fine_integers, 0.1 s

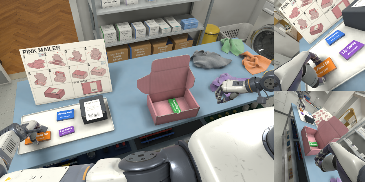R 446 -247 141, 10 14 -99, 60 78 17, 0, tips 15 41 124, 24 50 125, 6 50 125, -10 41 60, -22 40 55. L 505 616 18, 0 0 -100, -100 -5 0, 44, tips 15 -16 124, 23 -75 125, 6 -76 125, -10 -40 67, -21 -39 60. Base. Camera -34 267 833, 66 -15 -74, -21 -98 1
44632,-24705,14117,9926,29137,2545,0,1512,4133,12367,2371,4992,12533,597,4987,12490,-985,4130,6017,-2152,4030,5497,50492,61572,1828,22737,-21645,-63,4438,1503,-1639,12433,2340,-7520,12503,627,-7634,12478,-957,-4002,6657,-2137,-3907,6007,0,0,0

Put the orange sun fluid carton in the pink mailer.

44662,-24682,14104,9927,29140,2536,0,1586,4424,12284,2323,4830,12453,595,4892,12437,-961,4131,5926,-2087,4089,5430,50483,61560,1620,22738,-21651,-60,2843,1504,-1646,12439,2347,-7561,12510,628,-7360,12479,-958,-4002,6663,-2106,-3842,5951,0,3,0
